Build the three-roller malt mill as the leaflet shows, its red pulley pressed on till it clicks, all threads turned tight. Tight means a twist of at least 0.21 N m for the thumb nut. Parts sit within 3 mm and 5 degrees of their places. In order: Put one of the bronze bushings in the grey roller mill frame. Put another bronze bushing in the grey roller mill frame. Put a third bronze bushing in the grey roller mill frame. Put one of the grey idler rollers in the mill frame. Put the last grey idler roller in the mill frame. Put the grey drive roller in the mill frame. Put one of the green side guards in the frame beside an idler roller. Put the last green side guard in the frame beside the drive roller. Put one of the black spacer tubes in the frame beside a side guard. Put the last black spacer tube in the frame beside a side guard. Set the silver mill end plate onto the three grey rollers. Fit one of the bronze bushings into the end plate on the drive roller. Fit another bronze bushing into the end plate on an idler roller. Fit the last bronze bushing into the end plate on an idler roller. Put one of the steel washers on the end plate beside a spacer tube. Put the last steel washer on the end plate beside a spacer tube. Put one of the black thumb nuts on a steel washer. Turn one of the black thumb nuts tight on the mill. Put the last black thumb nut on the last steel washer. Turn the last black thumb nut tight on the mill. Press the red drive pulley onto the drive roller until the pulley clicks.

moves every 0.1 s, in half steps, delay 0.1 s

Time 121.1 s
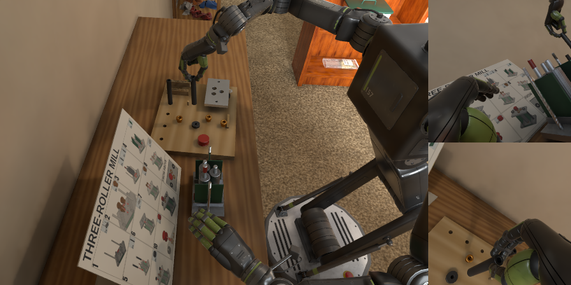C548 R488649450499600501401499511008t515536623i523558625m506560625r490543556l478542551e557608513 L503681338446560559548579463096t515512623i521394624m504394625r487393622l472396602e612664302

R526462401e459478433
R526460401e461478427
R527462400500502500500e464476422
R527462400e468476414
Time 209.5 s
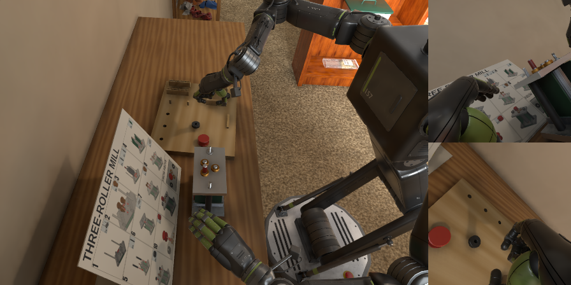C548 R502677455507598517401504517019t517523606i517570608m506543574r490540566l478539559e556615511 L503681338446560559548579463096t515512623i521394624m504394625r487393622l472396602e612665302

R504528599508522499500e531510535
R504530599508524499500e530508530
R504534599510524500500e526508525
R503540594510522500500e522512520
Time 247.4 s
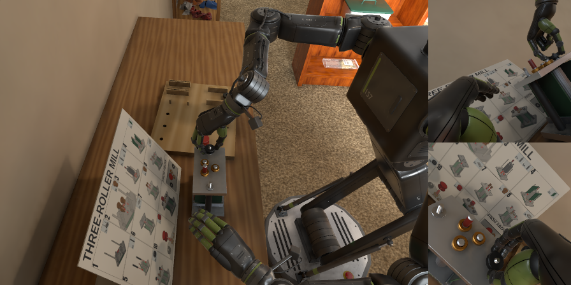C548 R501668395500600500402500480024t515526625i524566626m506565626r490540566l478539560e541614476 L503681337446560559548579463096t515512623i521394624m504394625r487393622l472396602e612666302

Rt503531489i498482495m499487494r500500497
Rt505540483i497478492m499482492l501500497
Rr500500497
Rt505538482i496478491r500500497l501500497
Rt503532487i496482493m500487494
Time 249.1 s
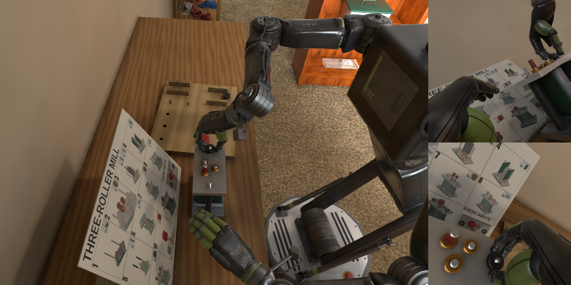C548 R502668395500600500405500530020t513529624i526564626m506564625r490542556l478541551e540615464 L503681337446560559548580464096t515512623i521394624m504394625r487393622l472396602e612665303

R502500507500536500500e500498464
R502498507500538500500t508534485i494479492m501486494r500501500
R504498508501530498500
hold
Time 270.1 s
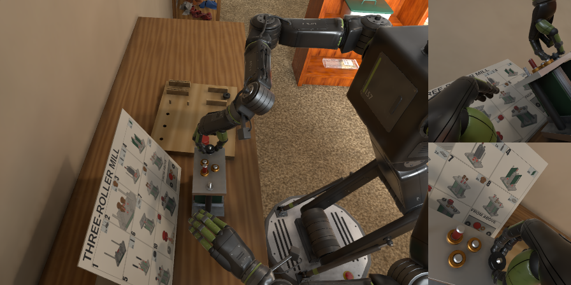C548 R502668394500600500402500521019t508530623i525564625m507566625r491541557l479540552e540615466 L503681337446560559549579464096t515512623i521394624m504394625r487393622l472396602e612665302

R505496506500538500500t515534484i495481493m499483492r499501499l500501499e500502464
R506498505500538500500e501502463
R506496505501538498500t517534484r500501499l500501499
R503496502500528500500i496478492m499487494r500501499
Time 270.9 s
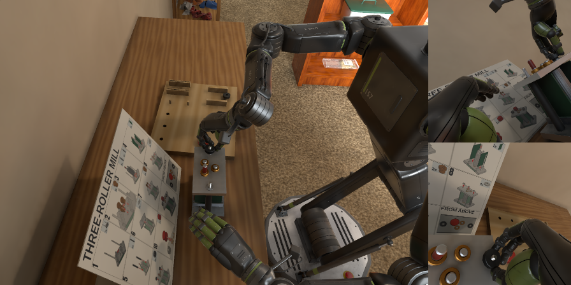C548 R503668397500600501418499557011t512533623i524566626m505553620r490543556l478542551e540616456 L503681338446560559548579463096t515512623i521394624m504394625r487393622l472396602e612665302

Rt507515495i499489497
Rt500499500i501500500m500499499
Rt500497500i502502500m500502499
Rt501496500i501504500m500504500
Rt502495500i500505500m500510502r500498502l500499502
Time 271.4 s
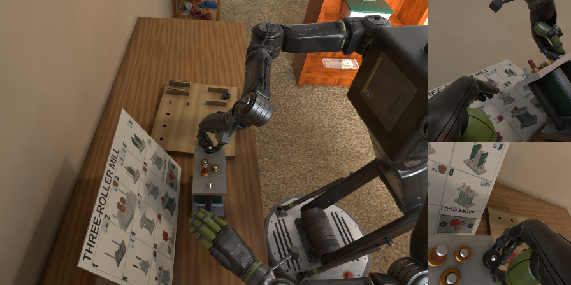C548 R502668396500600501418499558015t511530623i524567626m505554621r490543556l478542551e540616456 L503681337446560559548579463096t515512623i521394624m504394625r487393622l472396602e612665302

Rt504494501m501514504r500499504l500499503
Rt504495501i500499500m501516505r500499504l501497504
Rt502498501r500499507l501499505
R503496500m500502502
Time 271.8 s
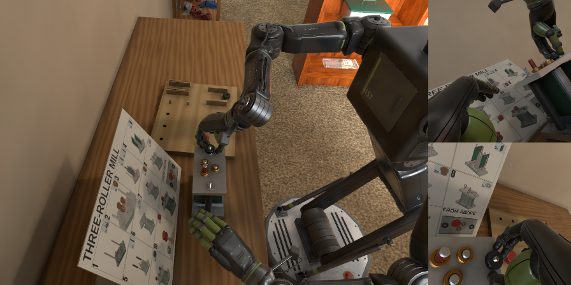C548 R502668395500600501418499557030t514524624i524572626m506568624r490542559l478540554e540616456 L503681337446560559548579464096t515512623i521394624m504394625r487393622l472396602e612665302

R500496497m500498500r500499505l500500503
R498498496500472500500r500500502
R498498499500428500500r500500501l500500502
R499498504500400500500e499488590
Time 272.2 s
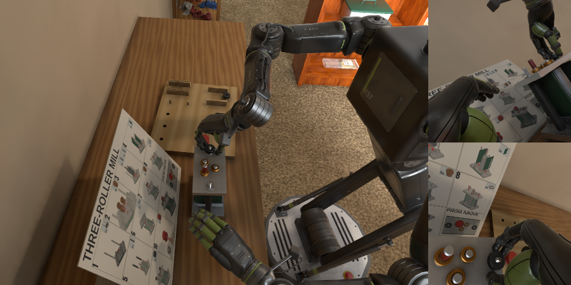C548 R502668394500600501414499550031t515524624i524569626m506570625r490540565l478539558e540616457 L503681337446560559548580463096t515512623i521394624m504394625r487393622l472396602e612665302

R502498507498394499500l501500501
R504496505498420499500
R502494501499464502500
hold
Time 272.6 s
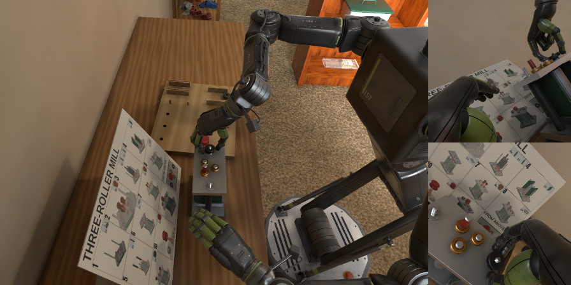C548 R501668395500600501401500483030t515524624i524569626m506570625r490540566l479539559e541614475 L503681338446560559548579463096t515512623i521394624m504394625r487393622l472396602e612666301

Ri500498500m500499500
Rt500510500i500494500m500490500
Rm500490500
Rt500504500i499494500m500495500
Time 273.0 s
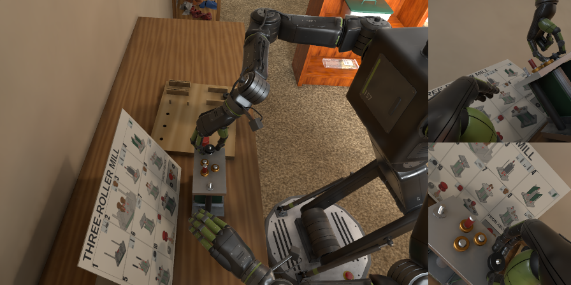C548 R501668394500600501402500480027t515525624i524567626m506567626r490540566l479539559e541615476 L503681337446560559548580464096t515512623i521394624m504394625r487393622l472396602e612666301

Rt501508498i499495499m500495498
Rt502523492i498488496m499488494r500500498l500500498
Rt504536485i497483493m499482491r500500497
Rt503530489i498486495m499485493l501500497
Rt503527490i498487496m500486494r500500497
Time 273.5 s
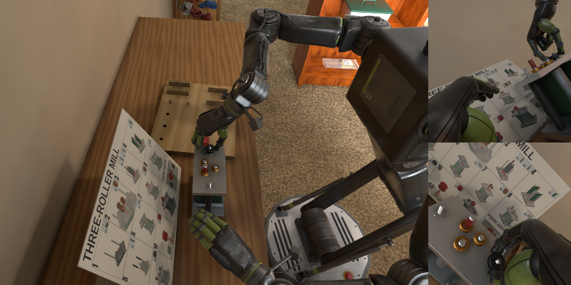C548 R501668394500600501402500480021t515528624i524564625m506564626r490540564l479539558e541615476 L503681337446560559548579463096t515512623i521394624m504394625r487393622l472396602e612666301

R502498504500508500500t504530488i497485495m500485493r500500497l501501498
R502498504500524500500t503528489i497487495l500500498
R502498504500534500500i497486495r500500497l500500498
R502498504500536500500t505531487i497484494m498483492l500500498e498496470
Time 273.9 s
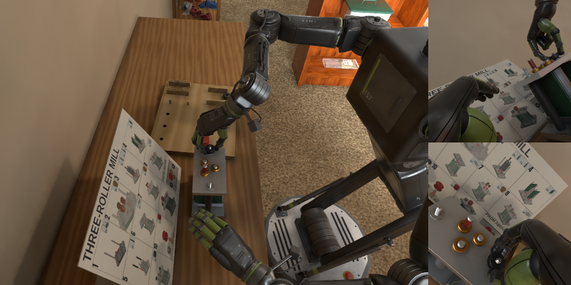C548 R501668394500600500401500488021t514529624i524564626m507565626r490540561l479540555e540615474 L503681337446560559548579463096t515512623i521394624m504394625r487393622l472396602e612666301

R502498507500536500500t508535485i497483494m498480491r500501497l500501498 Le495494506
R503498510500538500500t510536484i497482493m498479490l500501498
R504498511500538500500t512536484r500501498l500501498
R504498511500538500500t514536484m499478490e499498466
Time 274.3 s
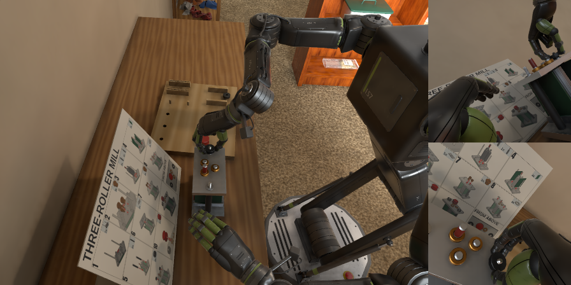C548 R501668394500600500401500514020t508530624i525562625m506566626r490541558l479540553e540615467 L503682337446560559549579464096t515512623i521394624m504394625r487393622l472396602e612665302

R504498508500538500500
R504498505501538498500i494481492m500482491r499501499l500501499
R505498504501538498500
R506496505500538500500t516535484i494480492m500484492r499501499
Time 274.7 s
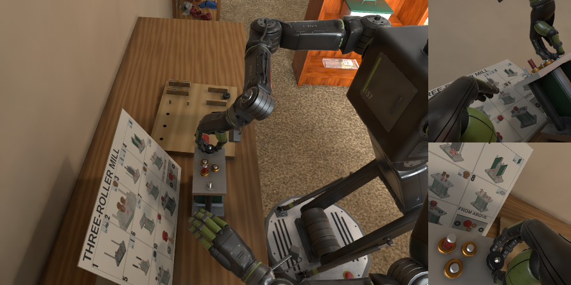C548 R502668395500600500409500540017t508531623i527564625m505562625r490541557l478541551e540615461 L503681337446560559548579463096t515512623i521394624m504394625r487393622l472396602e612665302

R505496504500528500500i495477491m501487494r500501499
Rm501493497
Rt515532485i494475490m501495499
hold
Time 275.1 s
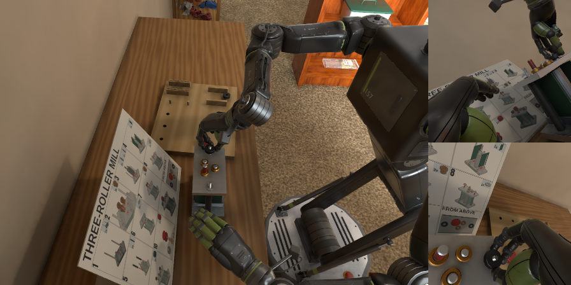C548 R502668396500600501418500557012t510533623i528566625m505555621r490543556l478542551e540617456 L503681338446560559548579463096t515512623i521394624m504394625r487393622l472396602e612665302

Rt515528488i493477491m500497499
Rt508514496i498488497m500498499
Rt499500500i503499500m500501500
Rt499498500i504502500m500503500
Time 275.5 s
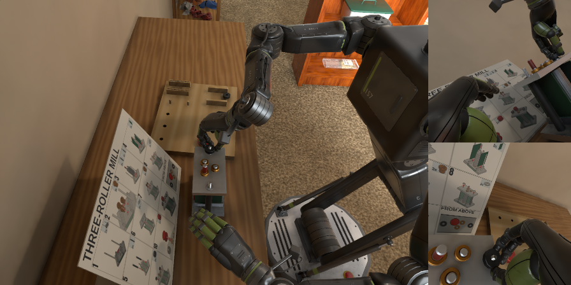C548 R503668396500600501418500558012t512533623i523566626m505554622r490543556l478542551e540617456 L503681338446560559548579463096t515512623i521394624m504394625r487393622l472396602e612665302

Rt499497500i502504500m500505500
Rt502494500i501505499m500510501r500499502l500499502
Rt504493501i498504500m500513503r500499503l500499503
Rt504495501i498499500m501514503r500498507l501498506
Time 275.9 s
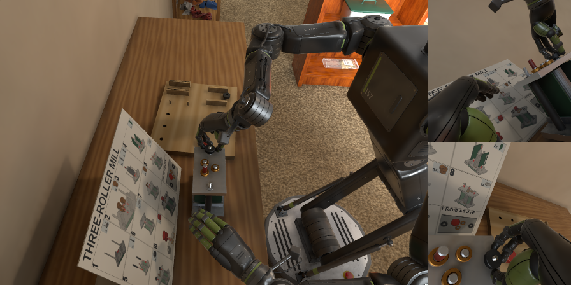C548 R502668396500600501418500558021t510529623i527570626m505559622r490542556l478542551e540617456 L503681337446560559548579463096t515512623i521394624m504394625r487393622l472396602e612665302

Rt503498501i498498500m501508502r500500505l501499503
R500498500i499497500m501501501r500499503
R497498498i499499500r500500502l500500502
R497498498500472500500r500500502
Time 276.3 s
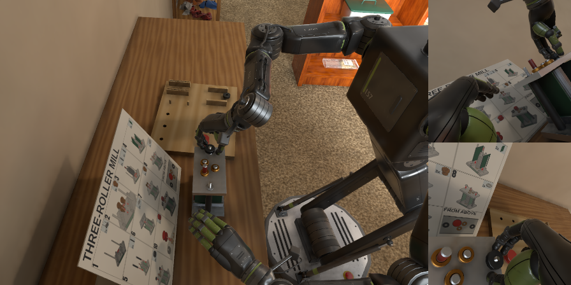C548 R502668395500600501418500557032t514524624i525570625m506572625r490541562l479540556e540616455 L503681337446560559548579463096t515512623i521394624m504394625r487393622l472396602e612665302

R500498500500428500500m500499500r500500502e497488563
R502498504500400500500r500500502l500500502
R502496504498394499500
R502496504499420502500r500500502e507498569
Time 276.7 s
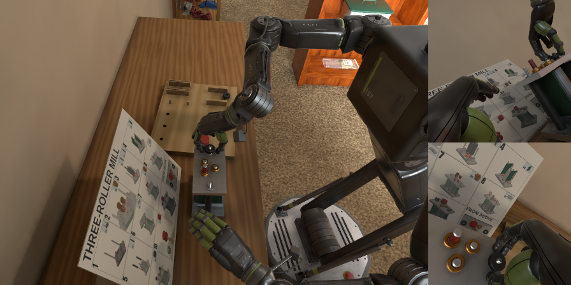C548 R501668394500600501401500515031t514524625i524570626m506570626r490541564l478540558e540615467 L503681337446560559548579463096t515512623i521394624m504394625r487393622l472396602e612665302

R502496501499464502500
Rl501499501
Rt501502500i500498500m500498500
Rt501506500i500494500m500495500
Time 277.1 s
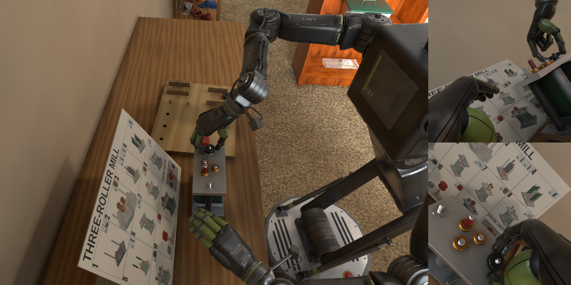C548 R501668395500600501402500479031t514524625i524570626m506570626r490541566l478539559e541614475 L503681338446560559548579463096t515512623i521394624m504394625r487393622l472396602e612665303

Rm500495500
Rt500501500i500494500m500494500
Rt500503499i500498499m500498499
Rt501518494i498492497m499492496r500500498l500501498
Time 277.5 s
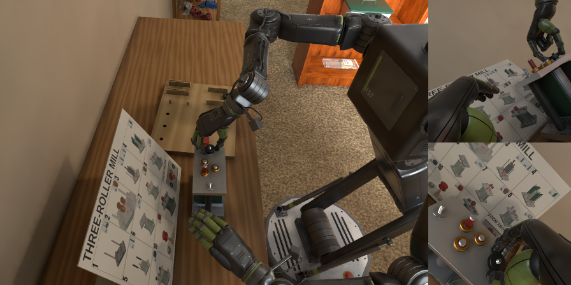C548 R501668394500600501402500480024t515526625i524565626m507566626r490541566l479539560e541614475 L503681337446560559548579463096t515512623i521394624m504394625r487393622l472396602e612665303

Rt503532488i497486495m499486493r500500497l500500497
Rt504539483i497482493m499483492l501500497
Rt505537484r500500497l501500497
Ri497482493m499483492r500500497
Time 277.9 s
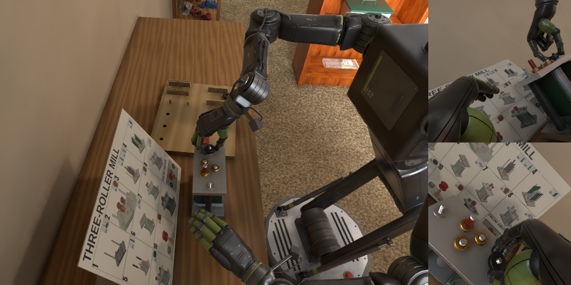C548 R502668394500600501402500480020t515529624i524564625m506565625r490540564l479539557e541614475 L503681337446560559548579463096t515512623i521394624m504394625r487393622l472396602e612665302

Rl500500498
R500496503499508502500r500500497l500500498
R501496506499524502500
R501496506500534500500r500500497l500501498
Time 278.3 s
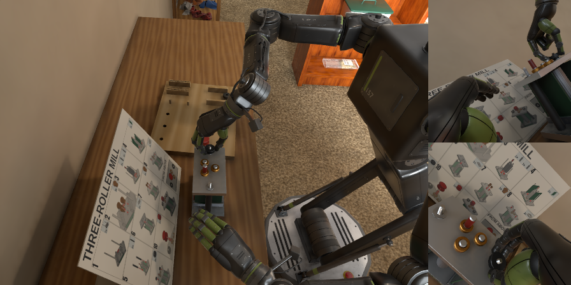C548 R502668394500600500401500484020t514529624i523564625m505565625r490540560l479539554e541615475 L503681337446560559548579463096t515512623i521394624m504394625r487393622l472396602e612665302

R501496506500538500500
R501496508500538500500e496494466
R501496511500538500500t510536484m501481492r500501498l500501499
R503496512500540500500
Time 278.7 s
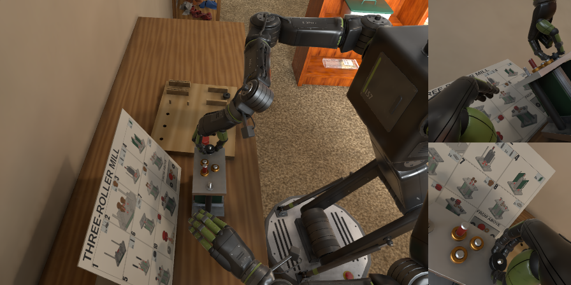C548 R501668394500600500400500510020t508529623i524563625m505566625r490540558l479540552e540614469 L503682337446560559549579463096t515512623i521394624m504394625r487393622l472396602e612665302

R503496512501540498500t514536484m499480491l500501499
R504498511501538498500t515536484r499501499l500501499
R505498509502538501500
R505496506502540501500t516536484i497481493m500485493r499502499
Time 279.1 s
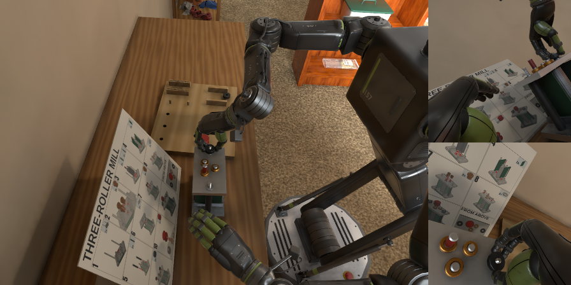C548 R501668395500600500407500536019t508530623i524564625m505563624r490542556l478542551e540615463 L502681337446560559548579463096t515512623i521394624m504394625r487393622l472396602e612666302

R505496506501540498500
R505498506501530498500
R505498506t517535484i494479492
Ri494478491m501489495
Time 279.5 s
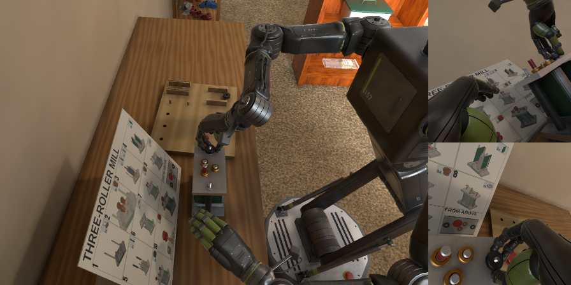C548 R502668395500600501418499557016t510531623i526565625m505560623r490543556l478542551e540617456 L503681337446560559548579463096t515512623i521394624m504394625r487393622l472396602e612666302

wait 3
Rt511526490i497483494m500493497
Rt504508498i499495499m500498499
Rt500499500i500501500m500501500
Rt500497500i500503500m500503500
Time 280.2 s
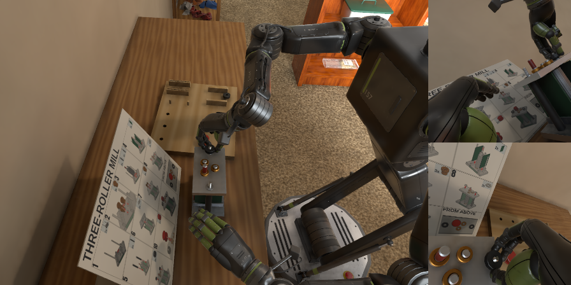C548 R502668396500600501418499557018t511530624i525566626m506560623r490543556l478542551e540617456 L503681337446560559548579463096t515512623i521394624m504394625r487393622l472396602e612666302

Rt501494500i500505500m500505500
Rt504494501i499505500m500507501r500499502l500499501
Rt504496501i499502500m500508502r500498506l501498505
Rt503499500i499498499m500504501r500499504l500498504
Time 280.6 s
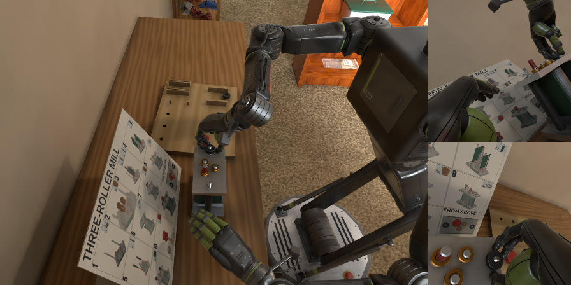C548 R502668395500600501418499557028t512525624i525571626m506566624r490543556l478542551e540617455 L503681337446560559548579463096t515512623i521394624m504394625r487393622l472396602e612666302

Rr500498506l501499506
R500498500t501501500i500498500r500499505l501499504
R497498498500490500500l501499504
R497498498500450500500l500500502e498490539
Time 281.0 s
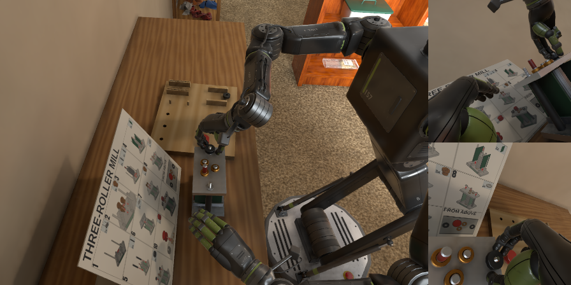C548 R502668395500600501418499557031t515524624i524569625m506570625r490540563l479539558e540617455 L503681337446560559548579463096t515512623i521394624m504394625r487393622l472396602e612666302

R499496502498412499500r500500501l500500501
R501496506498396499500e501488597
R504500505500402500500 Le497508498
R503496502499440502500
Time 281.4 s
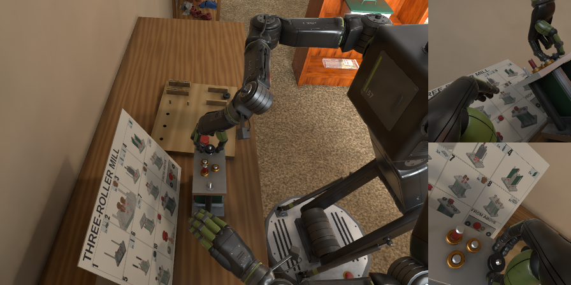C548 R501668394500600501400500506030t515524624i524569626m506570625r490540566l478539560e540614469 L502681337446560559548579463096t515512623i521394624m504394625r487393622l472396602e612665302

hold
hold
Rt500507500i500494500m501494500
R503496502t500510500m501490500
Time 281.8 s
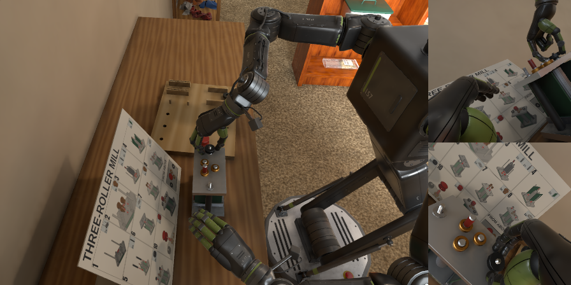C548 R501668395500600501402500479030t515524624i524569626m506570625r490540566l478539560e541614475 L503681337446560559549579463096t515512623i521394624m504394625r487393622l472396602e612665302

Rt500500499i500494500m500494501
Rt500503499i500498499m500500499
Rt501518495i498491497m499493496r500500499l501500499
Rt503532489i498486495m499487494r500500497l501500497
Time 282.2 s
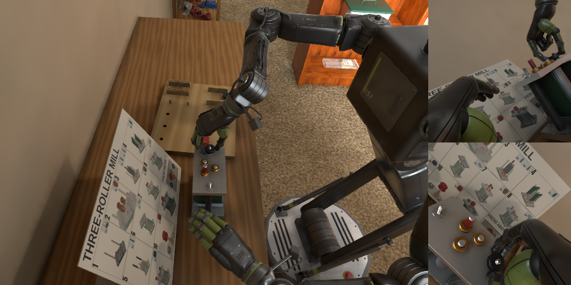C548 R501668394500600500402500479024t515525624i524565626m506565625r490540566l478539560e541614476 L503681337446560559548579463096t515512623i521394624m504394625r487393622l472396602e612665302

hold
Rt503528490r500500497l501500497
R500496503500504500500r500500497l501501497
R500496503500516500500
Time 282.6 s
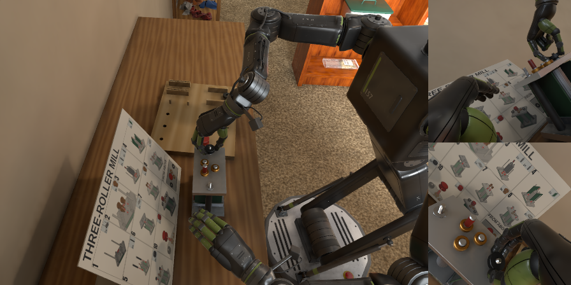C548 R501668395500600500402500480021t515528624i525564625m506564625r490540562l479539556e541614476 L503681337446560559548579463096t515512623i521394624m504394625r487393622l472396602e612665302

R500498503500530500500r500501497l500500498
R501498506500536500500t505529489i497486495m500487494r500501497l500500498
R501498506500536500500t507532487i496485494m500485493l500500498
R502498507500536500500t509535485i496483494m499482492r500501498l500501498
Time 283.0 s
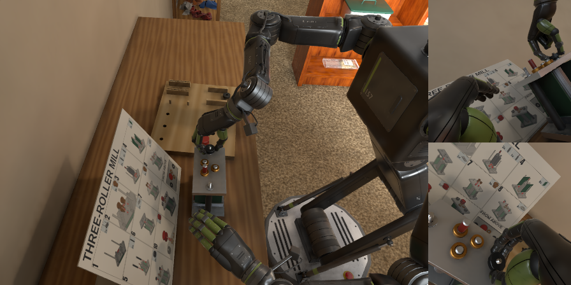C548 R501668394500600500400500501021t511529624i525563625m507565625r490541559l479540553e540614471 L503681337446560559548579464096t515512623i521394624m504394625r487393622l472396602e612665302

R503498510500536500500t511537483i496483493m498481491r500501498
R503498510502538501500t513537484l500501499
R504498508502538501500t515537484i497482493r500501499l500501499
R504496505500538500500
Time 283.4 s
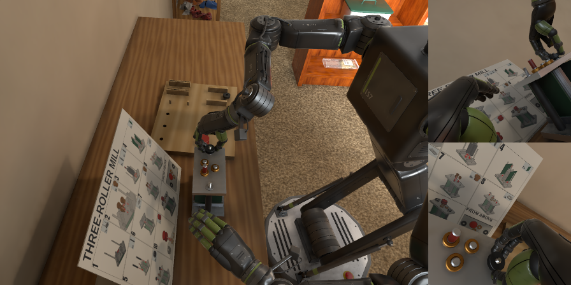C548 R501668395499600500404499528019t509530624i524564625m505563624r490542557l478541552e540615465 L503681337446560559548579463096t515512623i521394624m504394625r487393622l472396602e612665302

R504496505501538498500i496480493m500484493r499501499e501496463
R504498505501536498500
R505498504500534500500t517535484i494479492m501486494
R503496502500520500500t518534485i494478491m501489495
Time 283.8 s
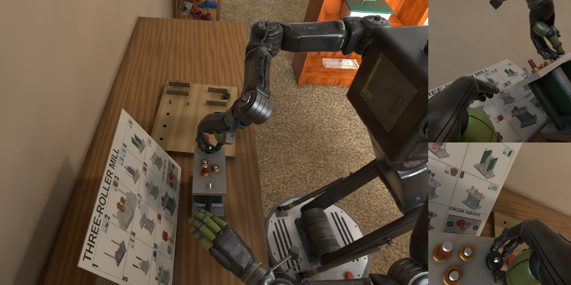C548 R502668396500600501415500552015t508532623i526565626m504559623r490543556l478541551e540615458 L503681337446560559548579463096t515512623i521394624m504394625r487393622l472396602e612666302

R503496500500506500500t518531486m501491496
R501496498
Rt518529488i495479492m500493497
Rt513521493i496485495m499495498
Rt504506499i499496499m500498499
Rt500499500i501501500m500501500
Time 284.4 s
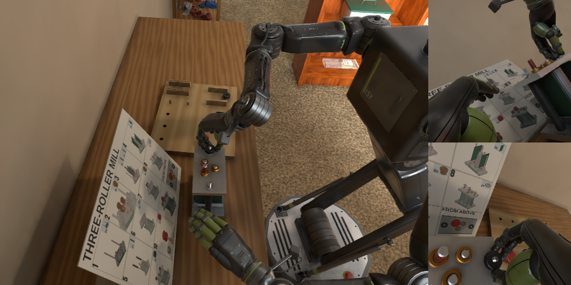C548 R502668396500600501418499557016t509531623i525565626m506559623r489543556l478541551e540616456 L503681337446560559548579463096t515512623i521394624m504394625r487393622l472396602e612665302

Rt500498500i501503500m500503500
Rt501495500i500505500m500505500r500500501
Rt504494500i499505499m500508500r501497503l501498503
Rt506495500i499502499m500509501r500498506l501498505
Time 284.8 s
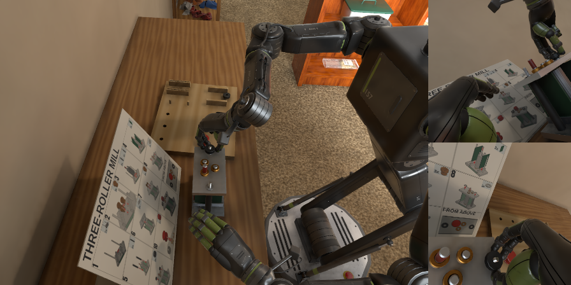C548 R502668396500600501418499557023t509528624i526568626m506563624r489543556l478541551e540616456 L503681337446560559548579463096t515512623i521394624m504394625r487393622l472396602e612665302

Rt505498501i499499500m500504502r500499504l500499504
Rm500501501r500500503l500500502
R500498500t501501500r500500502l500500502
R497498498500490500500m500499500r500500502
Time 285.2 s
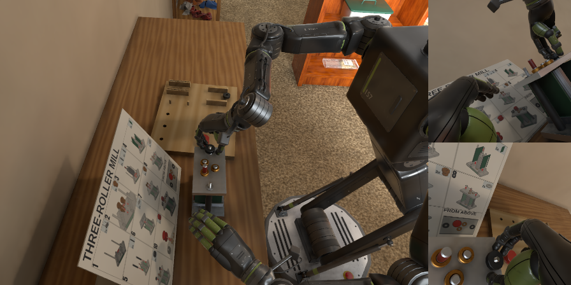C548 R502668395500600501418499557032t514523625i524570626m506570625r490541561l478540556e540616455 L503681337446560559548579463096t515512623i521394624m504394625r487393622l472396602e612665302

R497498498500450500500r500500502
R500498503500412500500r500500502l501500502
R504498505498396499500r500500502e502490598
R502496504499402502500r500500502
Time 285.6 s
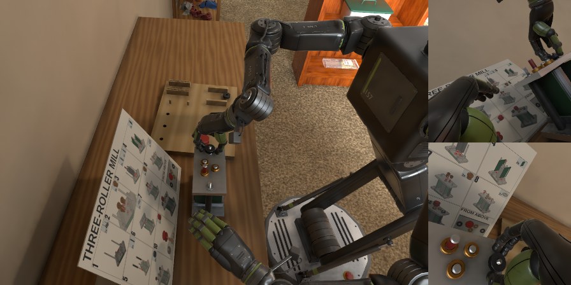C548 R501668394500600501403500525030t515524624i524569626m506569625r490540564l478539558e540615464 L503681337446560559548580464096t515512623i521394624m504394625r487393622l472396602e612665302

R500496503499442502500l500500501
R502500501500480500500r500500501
R503498500
Rt500506501i500494500m500495500
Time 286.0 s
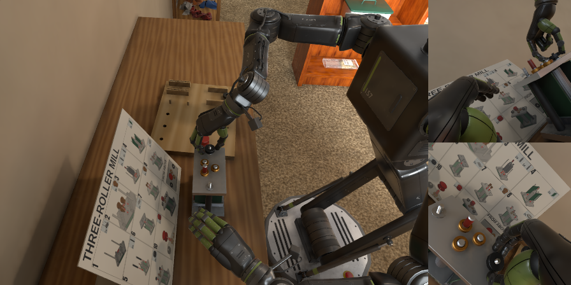C548 R501668395500600501402500479030t515524624i524569626m506569625r490540566l479539559e541614475 L503681338446560559549579463096t515512623i521394624m504394625r487393622l472396602e612665302

Rt500510501
R502498504t500507500i499494500m500495500
Rt501503499i499498500m500499500
Rt502517494i498491497m500492496r500500499l500500499
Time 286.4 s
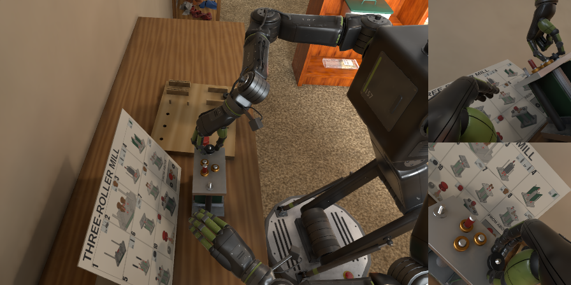C548 R501668394500600501402500479024t515527626i524565626m506566626r490540566l479539559e541614475 L503681337446560559548579463096t515512623i521394624m504394625r487393622l472396602e612665302

Rt503531488i498484494m499486493r500500497l501500497
Rt504539482i497480492m499482491
Rm499483493r500500497
R500498503499504502500m500483493r500500497l501500498
